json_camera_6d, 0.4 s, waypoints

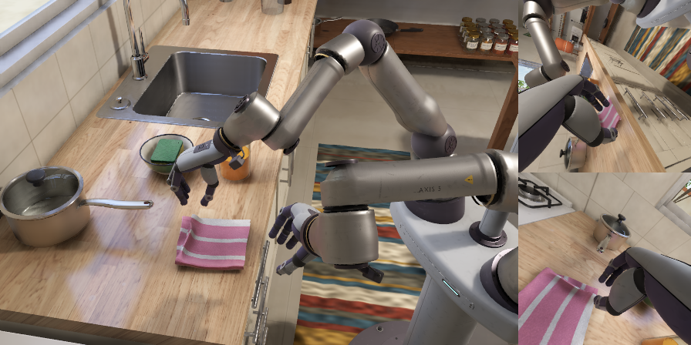R -143 58 1043, -8 82 57, -99 -14 6, 28, tips 17 30 136, 24 73 138, 6 75 138, -14 76 134. L 48 147 847, -48 60 64, -18 65 -74, 46, tips 17 -20 137, 25 -82 138, 5 -83 137, -15 -83 134. Camera 781, 0 -78 -63
{"right": {"position": [-0.143, 0.058, 1.043], "rotation": [-0.134, 0.559, -0.818, -0.988, -0.141, 0.065], "gripper": 0.028, "thumb": [0.017, 0.030, 0.136], "index": [0.024, 0.073, 0.138], "middle": [0.006, 0.075, 0.138], "ring": [-0.014, 0.076, 0.134]}, "left": {"position": [0.048, 0.147, 0.847], "rotation": [0.860, 0.467, 0.204, -0.177, 0.650, -0.739], "gripper": 0.046, "thumb": [0.017, -0.020, 0.137], "index": [0.025, -0.082, 0.138], "middle": [0.005, -0.083, 0.137], "ring": [-0.015, -0.083, 0.134]}}

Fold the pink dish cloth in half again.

{"right": {"position": [-0.154, 0.104, 1.072], "rotation": [-0.133, 0.556, -0.820, -0.988, -0.143, 0.063], "gripper": 0.032, "thumb": [0.017, 0.028, 0.136], "index": [0.024, 0.076, 0.138], "middle": [0.005, 0.076, 0.137], "ring": [-0.014, 0.076, 0.134]}, "left": {"position": [0.048, 0.147, 0.847], "rotation": [0.860, 0.467, 0.204, -0.177, 0.650, -0.739], "gripper": 0.045, "thumb": [0.017, -0.020, 0.137], "index": [0.025, -0.082, 0.138], "middle": [0.005, -0.083, 0.137], "ring": [-0.015, -0.083, 0.134]}}
